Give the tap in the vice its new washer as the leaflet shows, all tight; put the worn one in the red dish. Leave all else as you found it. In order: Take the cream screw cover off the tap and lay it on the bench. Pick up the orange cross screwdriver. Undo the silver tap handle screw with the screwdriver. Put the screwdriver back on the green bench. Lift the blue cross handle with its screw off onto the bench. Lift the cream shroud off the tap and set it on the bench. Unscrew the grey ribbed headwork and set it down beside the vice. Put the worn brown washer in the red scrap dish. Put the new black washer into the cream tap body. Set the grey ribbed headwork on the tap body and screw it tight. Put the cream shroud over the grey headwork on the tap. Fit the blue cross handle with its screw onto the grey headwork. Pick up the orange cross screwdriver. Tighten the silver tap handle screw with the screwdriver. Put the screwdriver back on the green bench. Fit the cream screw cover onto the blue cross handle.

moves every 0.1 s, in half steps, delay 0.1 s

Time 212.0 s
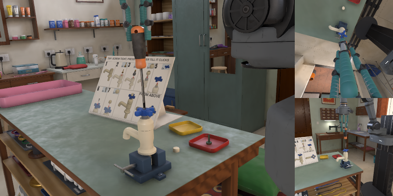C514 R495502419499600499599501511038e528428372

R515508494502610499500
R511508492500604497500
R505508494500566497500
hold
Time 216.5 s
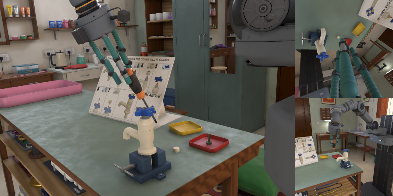C514 R480534441537590522461493592038e500453390

R481580528467410467500
R485578520474430474500
R487572509482456486500
R477558495490480503500
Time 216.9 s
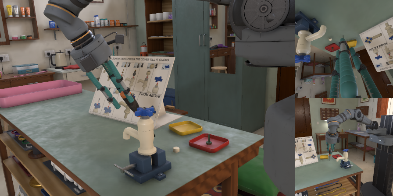C514 R477551447542587526419523554038e492469394

R463546480487494517500
R455546471484500526500
R452556470482500530500
R456564473479502532500
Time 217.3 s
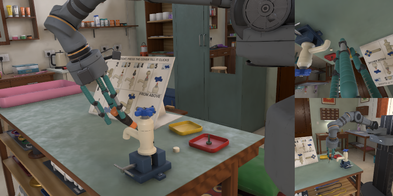C514 R469562442531593520414519547038e491473395

R463568475477502533500
R470572479479502532500
R477570485482502530500
R483558490484502526500
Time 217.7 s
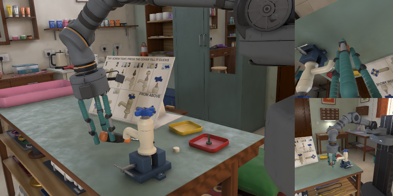C514 R461577437511599507411507546038e494475399

R491544494488502518500
R496532498493502510500
R496524498
R499514498
